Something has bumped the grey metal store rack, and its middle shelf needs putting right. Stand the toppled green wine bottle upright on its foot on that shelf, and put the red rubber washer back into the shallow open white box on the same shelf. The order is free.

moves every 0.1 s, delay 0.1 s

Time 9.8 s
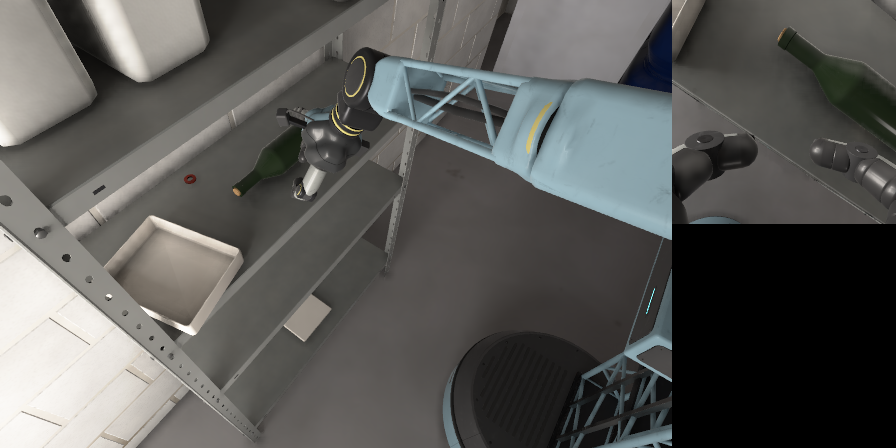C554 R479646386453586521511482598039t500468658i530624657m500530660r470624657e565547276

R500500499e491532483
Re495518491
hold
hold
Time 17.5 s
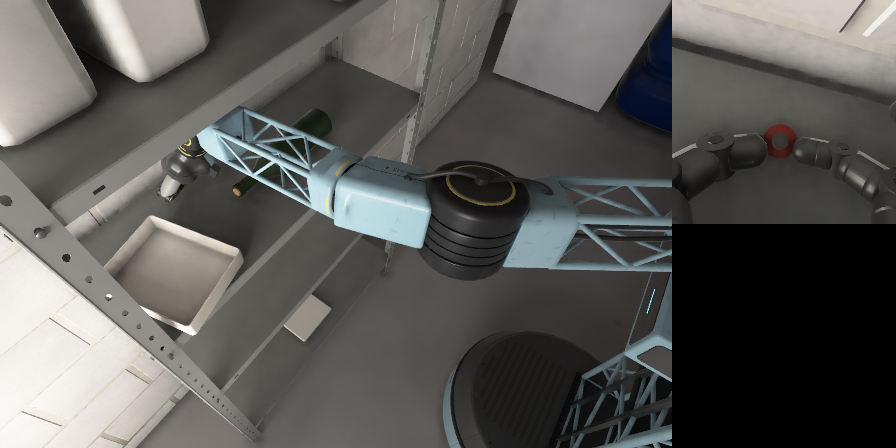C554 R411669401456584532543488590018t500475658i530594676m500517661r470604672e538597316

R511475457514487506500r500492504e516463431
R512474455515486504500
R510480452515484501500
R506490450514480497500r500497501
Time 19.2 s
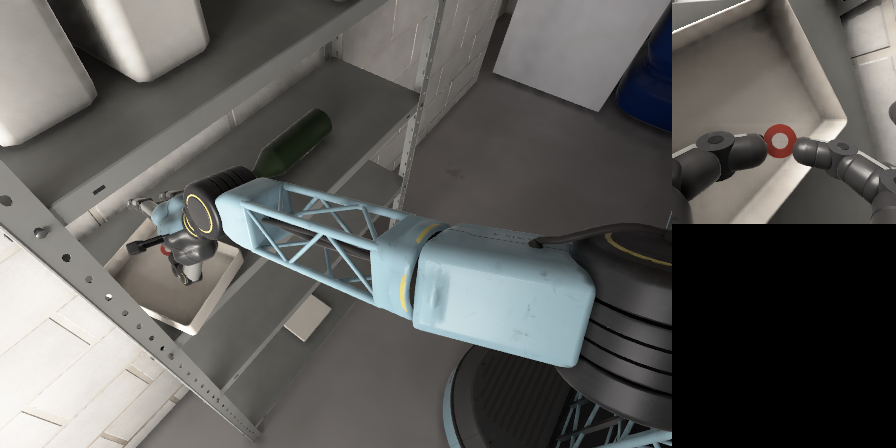C554 R418660352441577524463448577018t500475658i530594676m500517661r470594676e553570278

R500509503499500497500i500508496r500508496
R499515504498500495500i500509496r500508496e491516507
R498518506498501494500i500507497r500506496
R498517504498500494500
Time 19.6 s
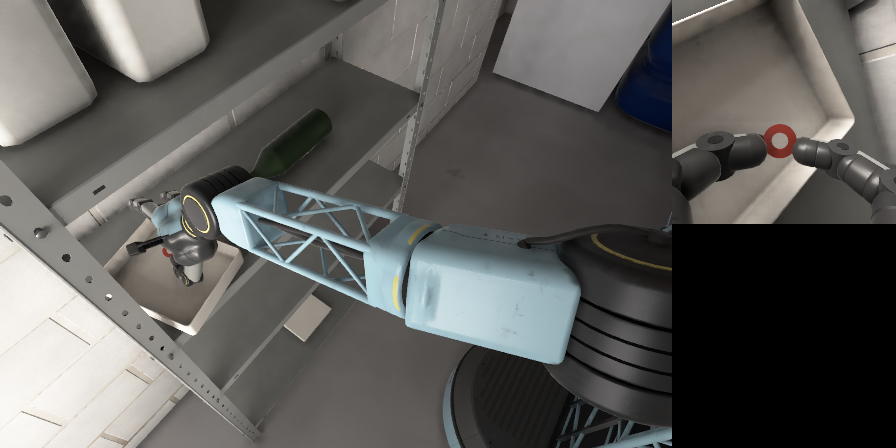C554 R418664353444579523461450578019t500475658i530602673m500517660r470602673e551573280

R499515503498500495500
R500512503i500501499r500502499
R500510501499500499500
R500507500
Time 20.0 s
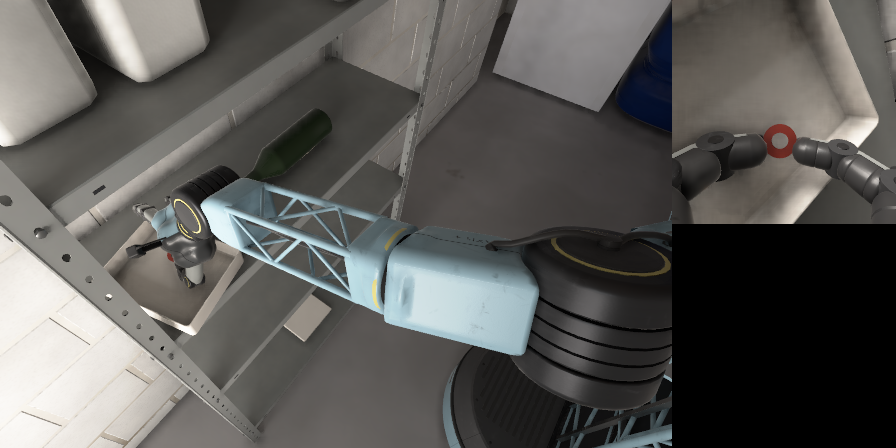C554 R417670355449584521458455579019t500475658i530606671m500517660r470606670e548579284

hold
Rm500495497
Rt500504498i500498501m500494497r500497502
Ri500494503m500493496r500494503
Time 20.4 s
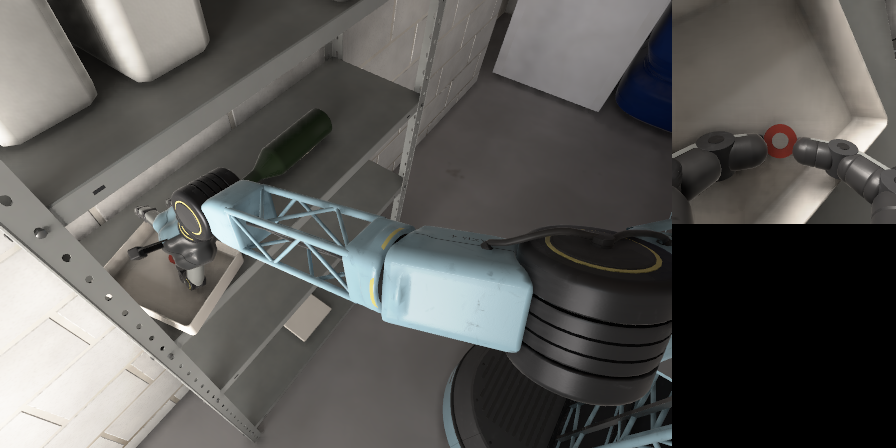C554 R417672354450584520458456579018t500475658i530606670m500517660r470606670e547579285

Rt500502499i500497502m500496498r500497502
R500500500t500501500i500502499m500499500r500502499
Rt500499500m500501500r500504498
Rr500503498
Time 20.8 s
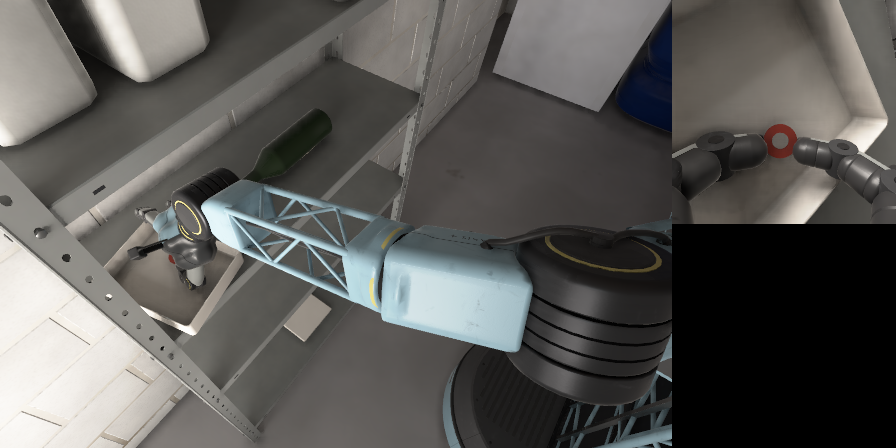C554 R417672354450584521458456579019t500475658i530605671m500517661r470605671e547579284

Rt500498500m500502500
Rt500497500m500502500
Rt500493500m500505500
Rt500491500i500509494m500509499r500509494
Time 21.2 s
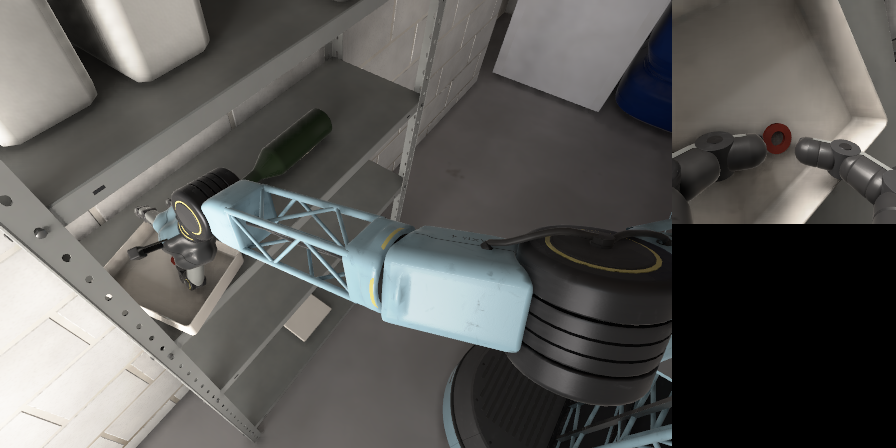C554 R417672354450584521458456579022t500474658i530606671m500519661r470607670e547579284

Rt500491501i500514491r500512492
R500501500t500493501i500514490m500505500r500512491
Ri500510492r500510493
R500502500r500507495
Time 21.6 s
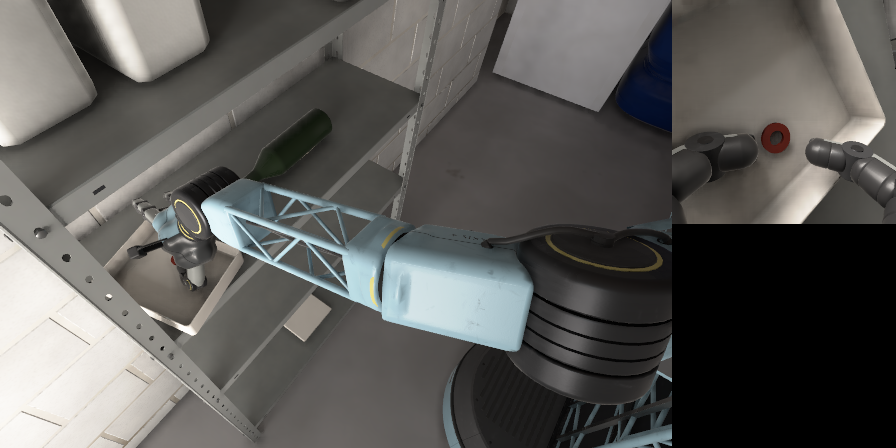C554 R417671354450584520458456579036t500468657i530620661m500527660r470619662e547579285

Ri500503497
Ri500502498r500501499
Rt500497502
R500502500r500502498
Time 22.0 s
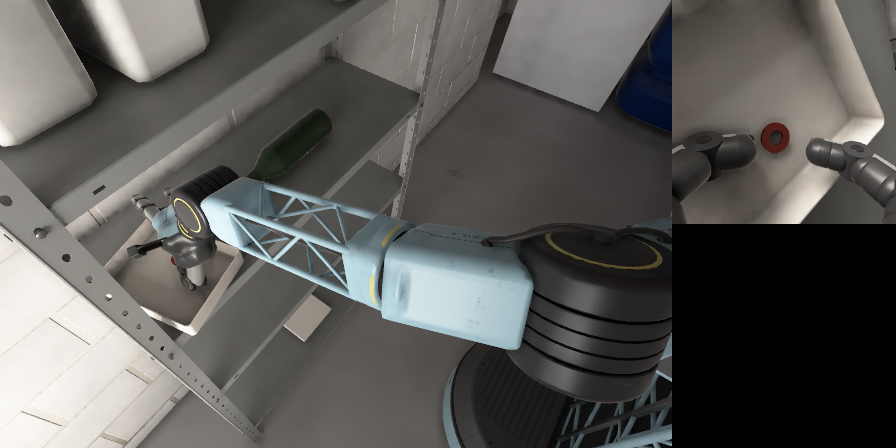C554 R417671354450584520458456579037t500467658i530624657m500527660r470622659e547579285

R500501500t500498502r500503497
R500500500
R500497500501500501500t500499502
R500491500502500503500t500500501r500504496
R504485502503500504500t500502500
R511480507504499505500t500504499e510483487
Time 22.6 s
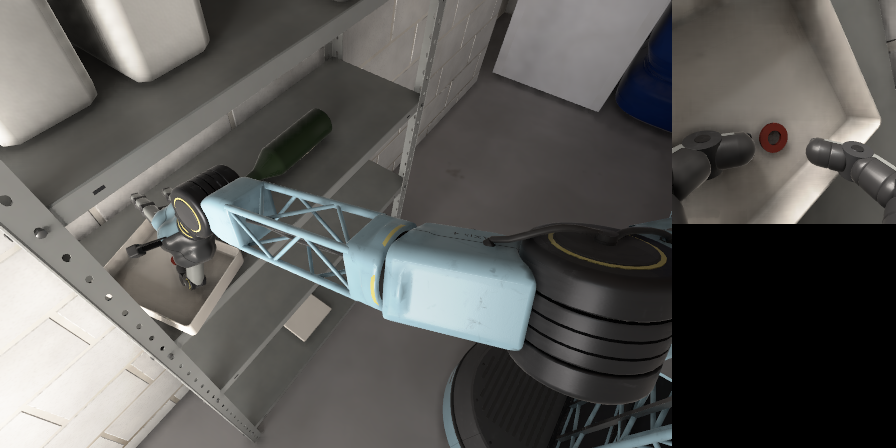C554 R417670354449583521459455579038t500465659i530624657m500527660r470622659e548578284

R517478512505499505500t500496500m500507500e513475488
R521478515506499505500t500492506m500511505e514471490
R521479514505499504500t500488511m500513510e514471493
R518483512505499503500t500488515m500512514e511478495
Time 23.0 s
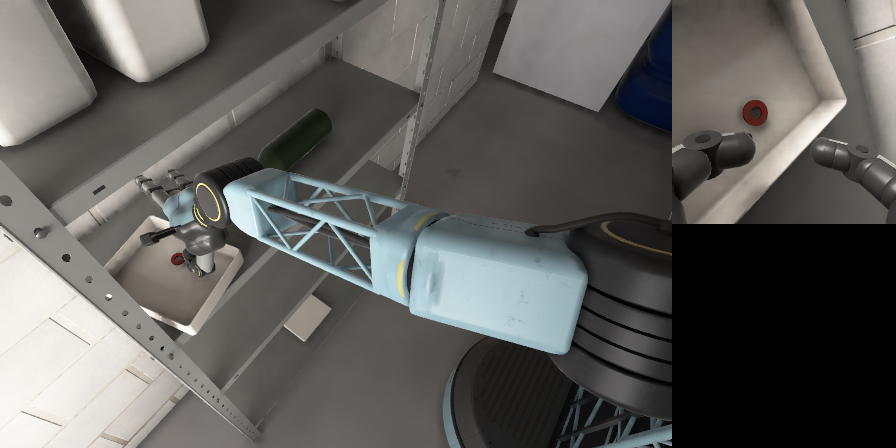C554 R424660359442577526461445574050t500462662i530624657m500535663r470622659e554565279

R512488509503499502500m500507511e508486496
R505494504502500501500t500496505m500503506e504494497
Re501499499
hold
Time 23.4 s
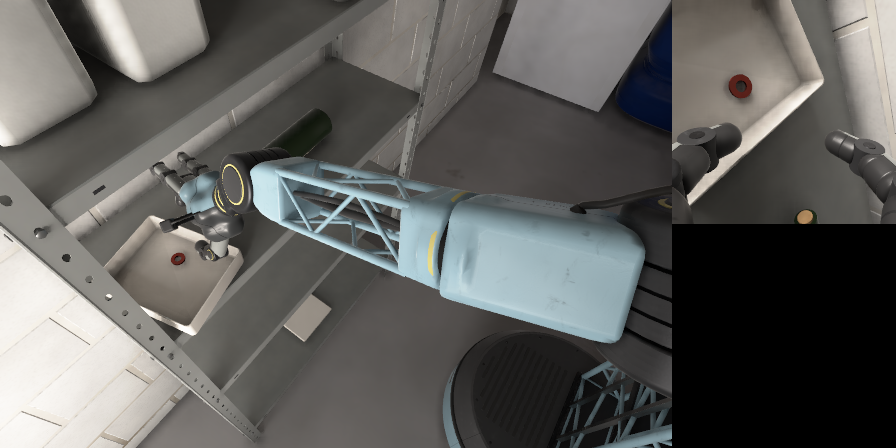C554 R428656362440574529462441571070t500452675i530624657m500545676r470622659e556561278

hold
hold
hold
Rt500499501i500499501m500502501r500503498
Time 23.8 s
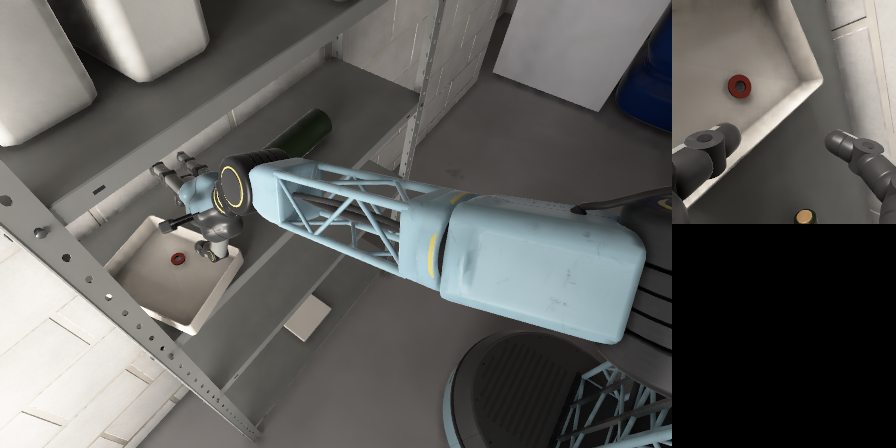C554 R428656362440574529462441571070t500452675i530624657m500545676r470622659e556561278

Rt500489504i500492507m500512504r500495504
Rt500473505i500480514m500521504r500483512
Rt500464502i500473517m500535501r500472517
Rt500468498i500474514m500533498r500475514
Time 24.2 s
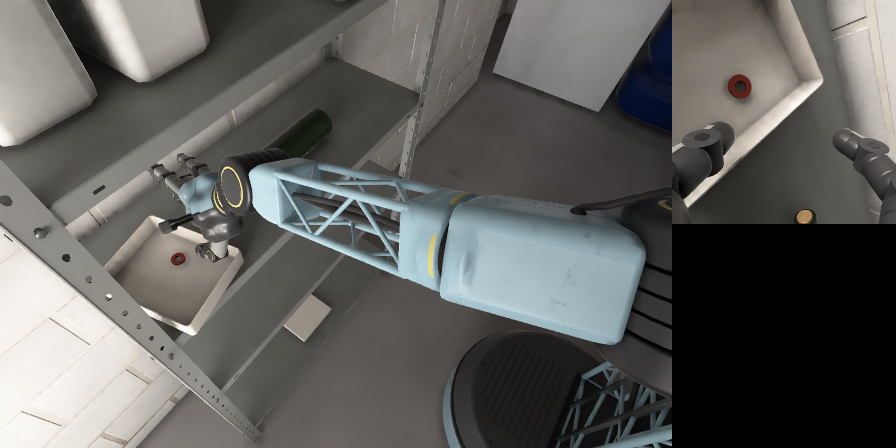C554 R428656362440574529462441571104t500435679i530611667m500562681r470612667e556561278

Rt500482497i500484508r500484508
Rt500490498
Rt500493498m500503499
Rt500496499
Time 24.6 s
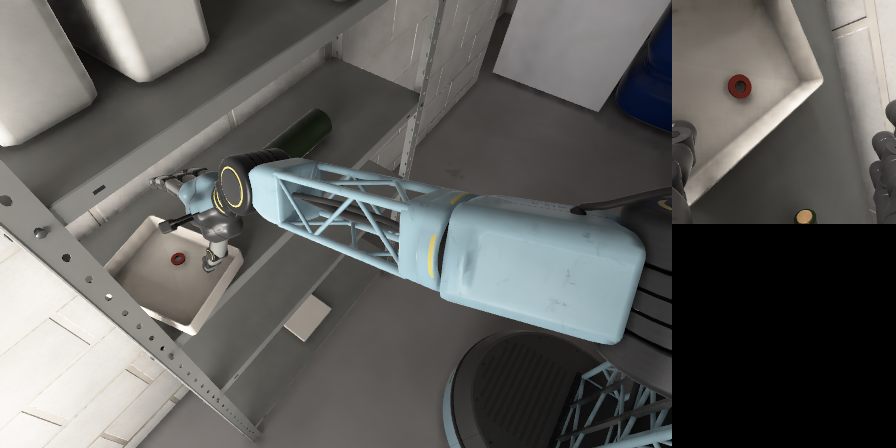C554 R428656362440574529462441571152t500411677i530591678m500589679r470592678e556561278

R503496502500501501500t500502499i500496500m500497500r500496500
R508489505500504504500t500507500i500493500m500494500r500492500
R514481509500507507500t500509500i500491500m500491500r500490500e511485492
R520475513501510509500t500510500i500490500m500490500r500490500
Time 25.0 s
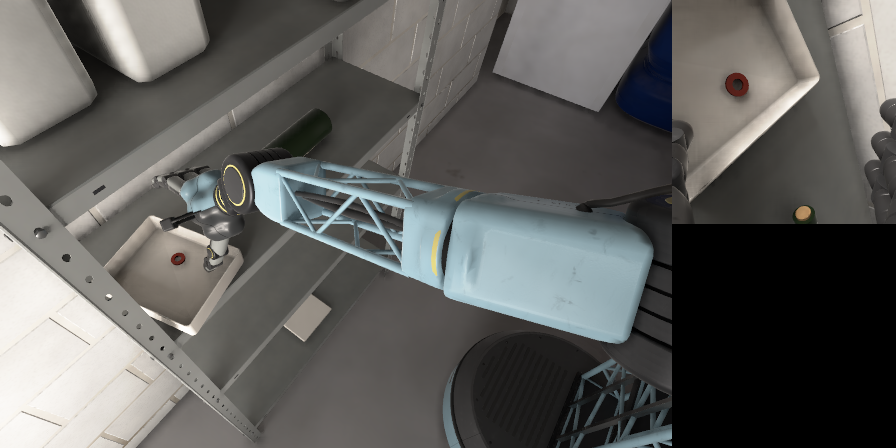C554 R429654363439573531465440572152t500411677i530586678m500586679r470587678e557559278

R526475517502512510500t500509500i500490500m500490500r500490500
R533479523505513510500t500508499i500490500m500490500r500490500e518486481
R538489527507512507500t500506499i500490500m500490500r500490500e513508470
R539500527509508503500t500506499i500489500m500490500r500490500e507530463
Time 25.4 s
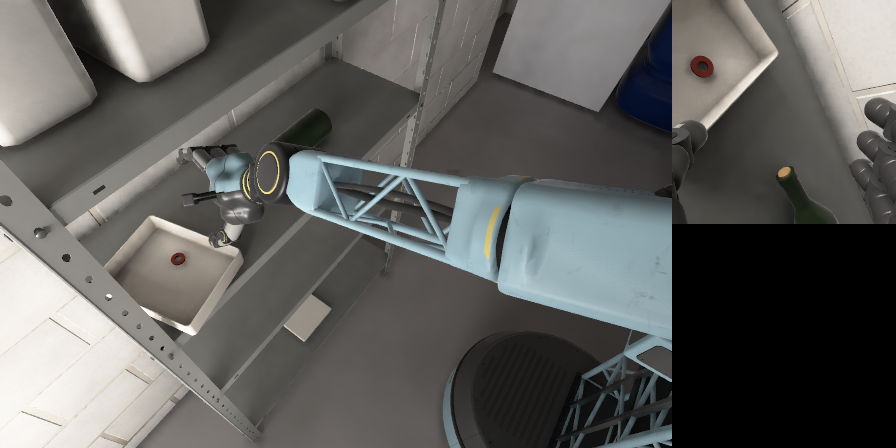C554 R440644370435563543485435574127t500422677i530573678m500573679r470573678e564551272

R537508527511504501500t500507500i500489500m500489500r500489500e503541464
R539511531513499498500t500508500i500490500m500489500r500489500e499544472
R541511534513495495500t500509500i500496500m500496500r500496500e497543479
R542507535513492493500t500509500i500496500m500496500r500496500e495543485
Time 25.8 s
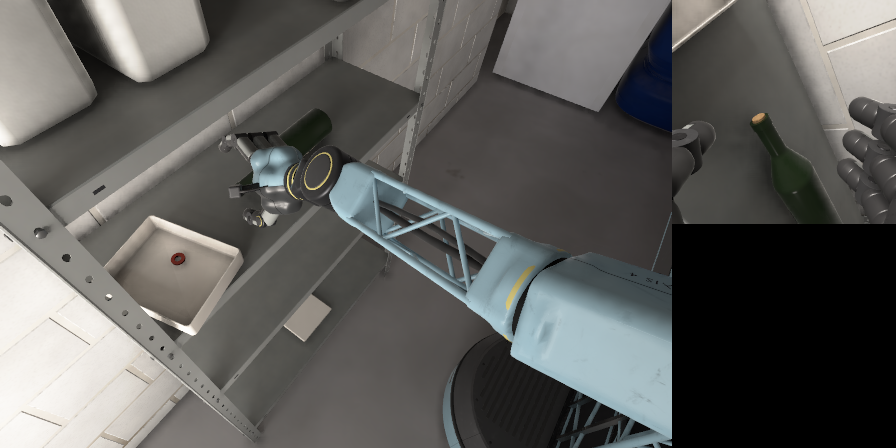C554 R456645382437555555490424565107t500430676i530560678m500560678r470560678e566565259

R543503535512491491500i500500499m500501500r500500499e493540491
R543501534510491489500i500495500m500495500r500495500
R541500533509492487500t500499500i500499500m500499500r500499500
R535501529508494487500t500502499
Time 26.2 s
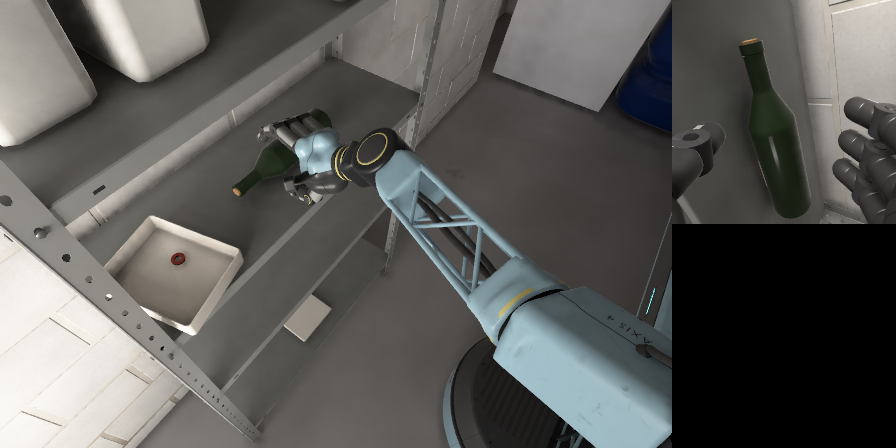C554 R474647396437554556473417549097t500438676i530557678m500558679r470557678e563580255

R529501523506495488500t500504500i500499500m500499500r500499500
R522501516505497491500t500514500i500494500m500493500r500494500
R515501511503498493500t500502500i500501500m500500499r500501500
R508501506i500502500
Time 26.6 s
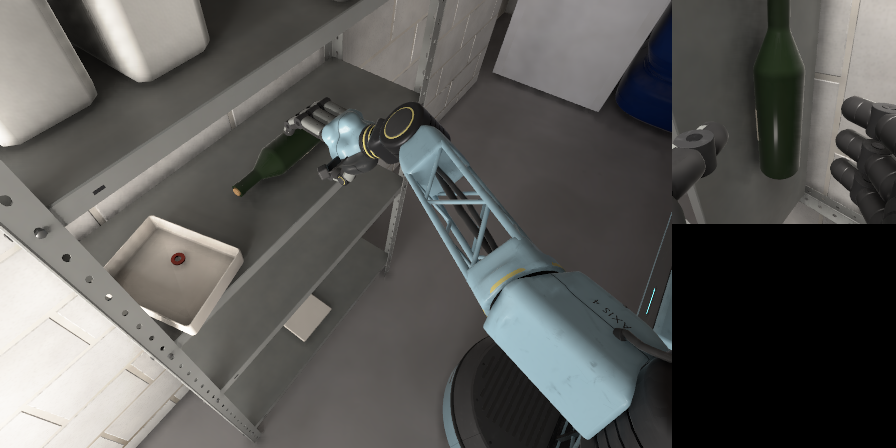C554 R488648406442559556455419538085t500444676i530553678m500553678r470553678e560584258

Rm500504500
R501500501t500498500
hold
R500501501501501499500
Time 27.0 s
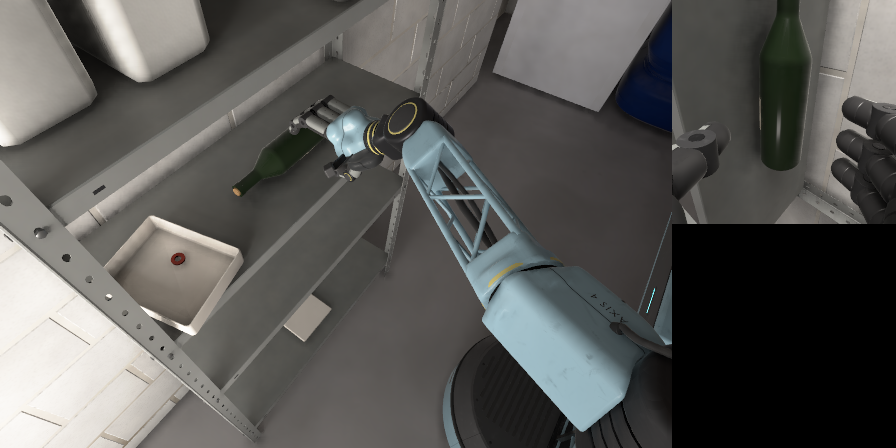C554 R489648407443560556453420537091t500442676i530556678m500557678r470556678e560584259

R497504506502503498500
R493508512503505497500
R489512519503507495500
R487515523504509493500
